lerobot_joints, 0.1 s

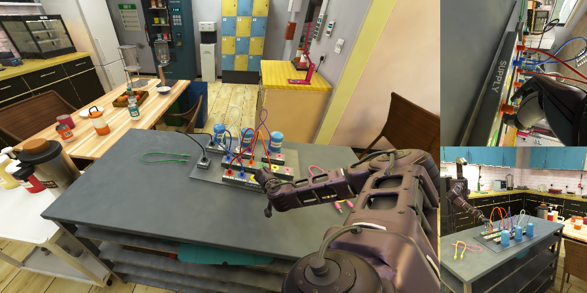R joints 41 89 -87 116 -15 -61 64, 389 -492 56, 17 -76 -62, 98 14 11, 15, tips 12 20 104, 13 59 105, 5 36 59, -9 34 53, -18 33 47. Torso joints 721. Base. Head -37 38. Camera 119 -55 594, 63 -47 -62, -60 -80 0
{"j1.pos": 40.6, "j2.pos": 88.9, "j3.pos": -87.0, "j4.pos": 116.0, "j5.pos": -15.4, "j6.pos": -60.9, "j7.pos": 64.1, "grip.pos": 18, "thumb_x.pos": 11.8, "thumb_y.pos": 20.3, "thumb_z.pos": 104.0, "index_x.pos": 12.6, "index_y.pos": 59.2, "index_z.pos": 105.1, "middle_x.pos": 5.5, "middle_y.pos": 36.1, "middle_z.pos": 59.1, "ring_x.pos": -8.6, "ring_y.pos": 33.7, "ring_z.pos": 52.6, "little_x.pos": -18.4, "little_y.pos": 33.4, "little_z.pos": 46.6, "t1.pos": 720.5, "forward.pos": 0.0, "left.pos": 0.0, "turn_left.pos": 0.0, "pan.pos": -36.8, "tilt.pos": 38.0}

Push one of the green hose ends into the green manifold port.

{"j1.pos": 41.2, "j2.pos": 90.1, "j3.pos": -86.2, "j4.pos": 119.6, "j5.pos": -13.7, "j6.pos": -62.9, "j7.pos": 62.1, "grip.pos": 19, "thumb_x.pos": 12.3, "thumb_y.pos": 19.8, "thumb_z.pos": 104.0, "index_x.pos": 12.1, "index_y.pos": 59.6, "index_z.pos": 104.4, "middle_x.pos": 5.5, "middle_y.pos": 36.5, "middle_z.pos": 61.7, "ring_x.pos": -8.6, "ring_y.pos": 34.2, "ring_z.pos": 54.2, "little_x.pos": -18.4, "little_y.pos": 33.1, "little_z.pos": 47.4, "t1.pos": 720.6, "forward.pos": 0.1, "left.pos": 0.0, "turn_left.pos": 0.0, "pan.pos": -36.9, "tilt.pos": 38.0}
